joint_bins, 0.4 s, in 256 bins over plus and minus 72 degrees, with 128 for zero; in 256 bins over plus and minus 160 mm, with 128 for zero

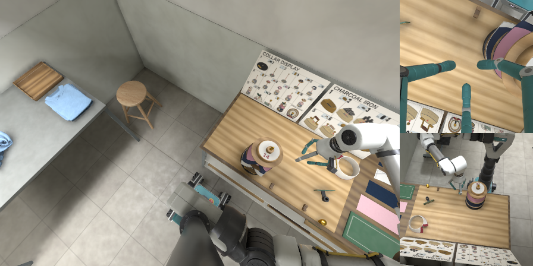R joints 126 59 -114 103 -72 92 138, 476 -260 271, -1 1 -100, 13 99 1, 40, tips 0 -26 199, 23 13 200, -23 13 199. Torso joints 338. Base. Camera 62 24 1037, 29 21 -93, 58 -82 -1

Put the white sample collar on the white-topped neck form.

123 134 122 110 122 124 134 58 128 128 128 128 128 128 128 128 128 128 128 128 128
